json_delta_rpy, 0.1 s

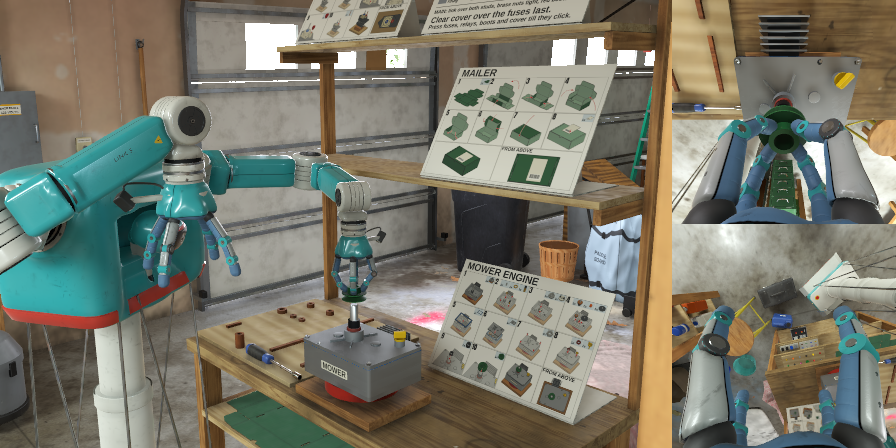R 388 -326 480, 0 1 -100, 0 100 1, 126, tips 0 -73 123, 72 0 123, 0 72 123, -72 0 123. L 457 270 271, 0 0 -100, 97 24 0, 25, tips 0 19 122, 19 0 122, 0 -19 122, -19 0 123. Base. Camera 906 -1187 751, -31 93 -21, 95 32 -2

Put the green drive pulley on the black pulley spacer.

{"left": {"position": {"x": -0.3, "y": -0.1, "z": -2.5}, "grip": 0.08}}
